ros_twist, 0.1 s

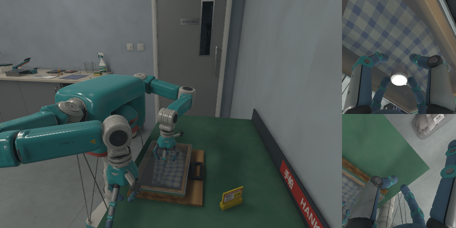R 372 -403 170, 1 0 -100, -98 -19 -1, 12, tips 0 -13 123, 96 0 109, 0 13 123, -94 0 110. L 353 -57 65, -5 -2 -100, 97 25 -6, 56, tips 0 35 123, 34 0 124, 0 -35 123, -35 0 123. Base. Camera 641 -737 604, -33 86 -39, 93 36 0

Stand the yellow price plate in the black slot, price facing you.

right_twist: {linear: {x: 0.000, y: 0.000, z: 0.000}, angular: {x: 0.00, y: 0.00, z: 0.00}}
right_gripper: {position: 0.013}
right_thumb: {thumb_x: 0.000, thumb_y: 0.000, thumb_z: 0.000}
right_index: {index_x: 0.000, index_y: 0.000, index_z: 0.000}
right_middle: {middle_x: 0.000, middle_y: 0.000, middle_z: 0.000}
right_ring: {ring_x: 0.000, ring_y: 0.000, ring_z: 0.000}
left_twist: {linear: {x: 0.000, y: 0.000, z: 0.120}, angular: {x: 0.00, y: 0.00, z: 0.00}}
left_gripper: {position: 0.056}
left_thumb: {thumb_x: 0.000, thumb_y: 0.000, thumb_z: 0.000}
left_index: {index_x: 0.000, index_y: 0.000, index_z: 0.000}
left_middle: {middle_x: 0.000, middle_y: 0.000, middle_z: 0.000}
left_ring: {ring_x: 0.000, ring_y: 0.000, ring_z: 0.000}
cmd_vel: {linear: {x: 0.000, y: 0.000}, angular: {z: 0.00}}
